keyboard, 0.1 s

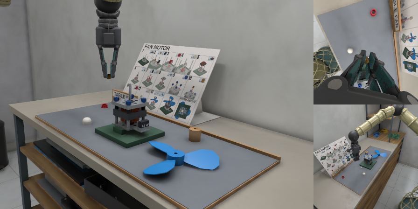R -159 143 958, 0 100 1, 98 0 20, 11. Camera 326, 1 26 97, 100 -3 0

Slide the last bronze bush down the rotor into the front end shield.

> d12 r6 s20 x3
